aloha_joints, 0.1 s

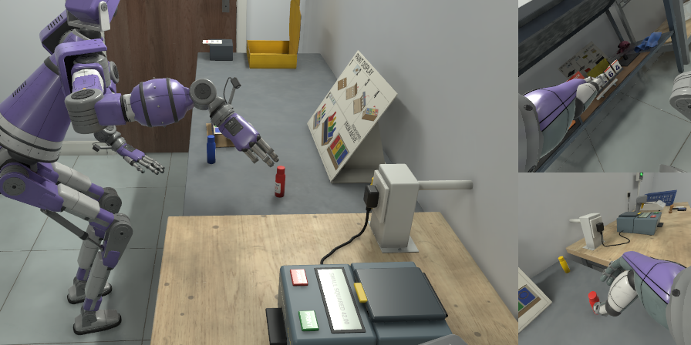R joints 127 106 -84 92 -125 59 -80, 424 -711 974, 64 -3 -77, -5 -100 0, 44, tips 15 17 124, 24 76 125, 6 77 125, -10 40 66. L joints 71 46 -122 119 -45 -53 96, 245 53 554, 15 -15 -98, -71 67 -22, 29, tips 56 -104 74, 27 -143 97, 4 -153 102, -18 -145 98. Torso joints 305. Base. Camera -116 -1782 1566, 38 79 -47, 91 -42 3
[1.240, 0.811, -2.131, 2.073, -0.783, -0.923, 1.668, 0.30, 0.056, -0.104, 0.074, 0.027, -0.143, 0.097, 0.004, -0.153, 0.102, -0.018, -0.145, 0.098, 2.221, 1.858, -1.469, 1.606, -2.189, 1.025, -1.404, 0.46, 0.015, 0.017, 0.124, 0.024, 0.076, 0.125, 0.006, 0.077, 0.125, -0.010, 0.040, 0.066, 0.305, 0.000, 0.000, 0.000]

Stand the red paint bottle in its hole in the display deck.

[1.240, 0.810, -2.130, 2.073, -0.781, -0.923, 1.667, 0.31, 0.056, -0.104, 0.074, 0.027, -0.143, 0.097, 0.004, -0.153, 0.102, -0.018, -0.145, 0.098, 2.208, 1.841, -1.490, 1.582, -2.197, 0.993, -1.387, 0.42, 0.015, 0.021, 0.124, 0.024, 0.072, 0.125, 0.006, 0.074, 0.125, -0.010, 0.040, 0.067, 0.305, 0.000, 0.000, 0.000]
